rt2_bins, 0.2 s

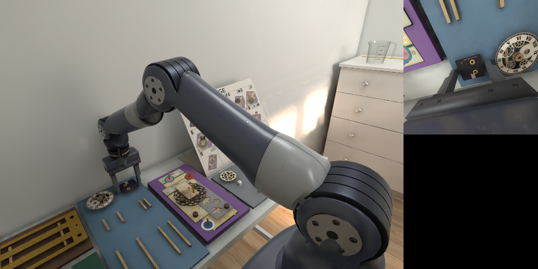R 673 133 28, 0 0 -100, -1 100 0, 68. Base. Camera -15 310 537, 71 -54 -46, -63 -77 -7

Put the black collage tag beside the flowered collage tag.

0 128 128 127 128 128 128 98 128 128 128
